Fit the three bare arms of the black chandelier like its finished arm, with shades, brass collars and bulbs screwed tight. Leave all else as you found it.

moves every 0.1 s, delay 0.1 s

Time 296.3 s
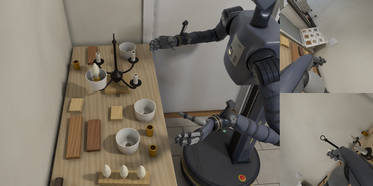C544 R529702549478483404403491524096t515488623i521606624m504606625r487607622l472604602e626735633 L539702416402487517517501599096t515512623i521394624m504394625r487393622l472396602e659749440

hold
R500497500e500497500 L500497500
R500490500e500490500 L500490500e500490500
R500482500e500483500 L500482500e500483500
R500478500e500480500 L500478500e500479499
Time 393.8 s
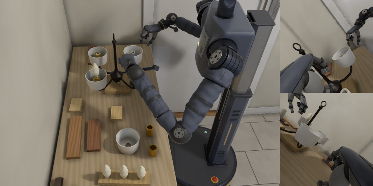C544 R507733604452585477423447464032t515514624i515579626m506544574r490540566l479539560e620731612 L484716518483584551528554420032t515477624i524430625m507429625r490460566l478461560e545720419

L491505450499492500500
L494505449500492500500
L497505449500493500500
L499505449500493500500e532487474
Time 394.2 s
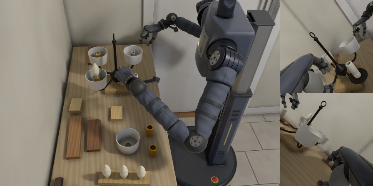C544 R507733604452585477423447464032t515514624i515579626m506544574r490540566l479539560e620731612 L481718495477585548537553424032t515477624i524430625m507429625r490460566l478461560e557714405

L500505449500493500500e533486477
L503505450500494500500
L506505450499495500500
L509505450499495500500
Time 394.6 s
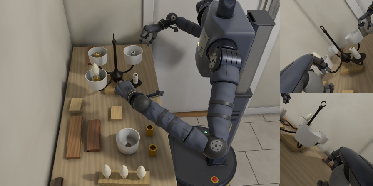C544 R507733604452585477423447464032t515514624i515579626m506544574r490540566l479539560e620731612 L483720472472585546544553428032t515477624i524430625m507429625r490460566l478461560e573707395

L511505450500495500500
L513505450500495499500
L514506451500495499500
L515506452500494500500
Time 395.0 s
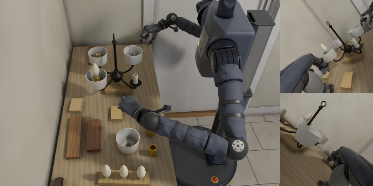C544 R507733604452585477423447464032t515514624i515579626m506544574r490540566l479539560e620731612 L488722450469584544549554432032t515477624i524430625m507429625r490460566l478461560e589704392

L515508452499494499500
L514514454499494499500
L513521459500494499500
L510527470500495499500
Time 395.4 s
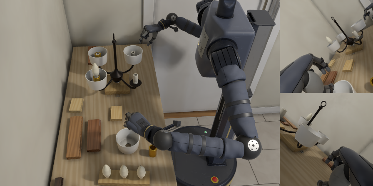C544 R507733604452585477423447464032t515514624i515579626m506544574r490540566l479539560e620731612 L495728430465585540556553436032t515477624i524430625m507429625r490460566l478461560e601708397

L506528481500496500500
L502524491500497500500e505507506
L501517498e503503503
L500509500499499499500e501502502
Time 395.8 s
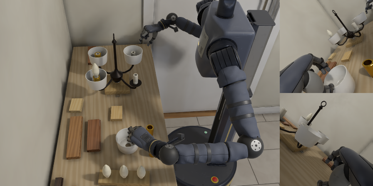C544 R507733604452585477423447464032t515514624i515579626m506544574r490540566l479539560e620731612 L496738425463584539558554439032t515477624i524430625m507429625r490460566l478461560e604712400

Le500501501
hold
hold
L500505500t500499500
L500511500t500495499i500502500m500503499r500500499l501500499
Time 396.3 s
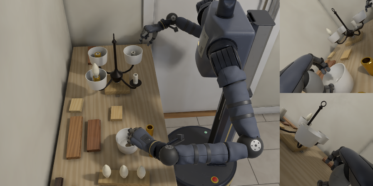C544 R507733604452585477423447464032t515514624i515579626m506544574r490540566l479539560e620731612 L496739425463585538559553439032t515477624i524430625m507429625r490460566l478461560e603712400

L500516501t500497500i500503500m500503500r500499500l501500500
L500518501t500495499m500503499
L500518500t500500501m500501500
L499516500t500496499i500502499m500502499r500500499
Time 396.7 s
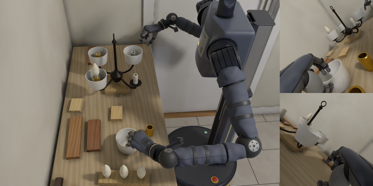C544 R507733604452585477423447464032t515514624i515579626m506544574r490540566l479539560e620731612 L496746425463585538559553439025t515472624i524433625m507432625r490459566l479461560e603716403

L500513500t500502500i499500500m500500501r500501500
L500509500i500499500
L500505501
hold
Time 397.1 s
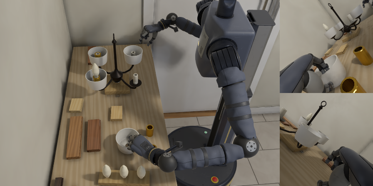C544 R507733604452585477423447464032t515514624i515579626m506544574r490540566l479539560e620731612 L496751425463585538559553439026t515473624i523433625m507433625r490460566l479461560e602717404

hold
hold
Lt500496501i500504501m500506500
hold
Lt500496500i500505500m500506500
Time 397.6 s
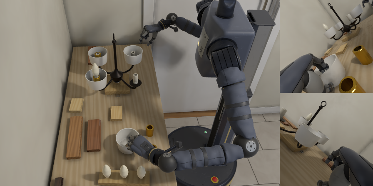C544 R507733604452585477423447464032t515514624i515579626m506544574r490540566l479539560e620731612 L496751425463585538559553439021t515472625i524435626m507437626r490460566l479461560e602717404

Lt500495500i500507500m500506500
Lt500495500i500507500m500506500
Lt500495500i500506500m500506500
Lt500495500i500507500m500506500
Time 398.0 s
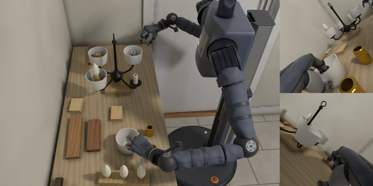C544 R507733604452585477423447464032t515514624i515579626m506544574r490540566l479539560e620731612 L496751425463585538559553439008t515466625i524443626m507444626r490460566l479461560e602717404

Lt500495500i500507500m500506500
Lt500495500i500502499m500501499
Lt500496499i499505498m499502499
Lt501489496i498507497m499505497r500499498l500500498
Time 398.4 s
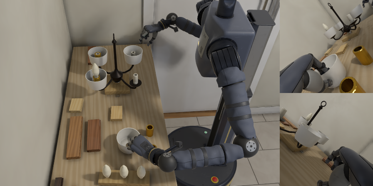C544 R507733604452585477423447464032t515514624i515579626m506544574r490540566l479539560e620731612 L496751425463585538559553439002t515463625i524446626m507446626r490460566l479461560e602717404

Lt502485494i498509497m499509495r500500497
Lt502484494m499509495r500500497l501500497
Lt502483494m499509496r500500497
L500496500t501488496i498505498m500506497r500500497l501500497
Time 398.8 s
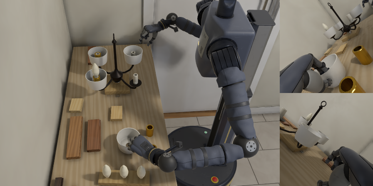C544 R507733604452585477423447464032t515514624i515579626m506544574r490540566l479539560e620731612 L496751425464585538559552439000t515463624i524448625m506448625r490460563l479461557e602717404

L500489500r500500497e501494495
L500478500t502487496r500500497l500500498e502490492
L500469501t501488496m499506497r500500497l500500498e502487490
L500461505501501501500t502487495l500500498e501485489
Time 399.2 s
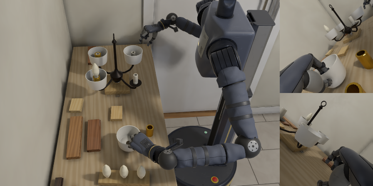C544 R507733604452585477423447464032t515514624i515579626m506544574r490540566l479539560e620731612 L496743425464585538559552439000t515463624i523448625m507448625r491460559l479461554e603713401

L500456510501503501500t502485495m499507497r500499498l500499498
L500454516500505500500t502484494i499506498m499508496
L499454521500506500500t502483494i499507498
L496457527501506500500r499499499l500499499e485481485
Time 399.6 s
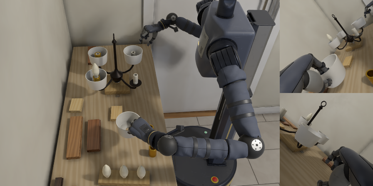C544 R507733604452585477423447464032t515514624i515579626m506544574r490540566l479539560e620731612 L496723432466585540555552435000t515463624i524448626m507448626r491460557l479460552e601706395

L492462532501507500500
L487471538500508500500
L481479542501509501500r500498499l500499499
L480487543501508501500
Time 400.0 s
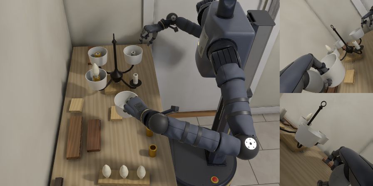C544 R507733604452585477423447464032t515514624i515579626m506544574r490540566l479539560e620731612 L490710449471585544547552429000t515463624i524449626m507448626r490458556l478459551e587696388

L482492540500507501500
L486494540501507500500e462511508
L491494544501508501500e463525516
L496495549501509501500e464523518
